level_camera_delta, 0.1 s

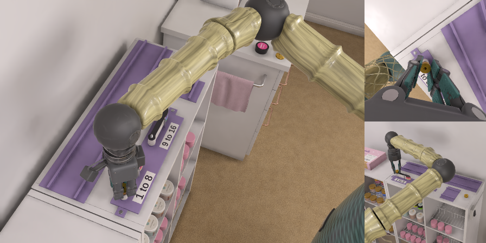R -68 799 412, 1 100 0, -33 0 95, 22. Camera 862, 7 79 60, 100 -9 0

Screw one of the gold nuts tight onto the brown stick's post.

R501500500500500500478
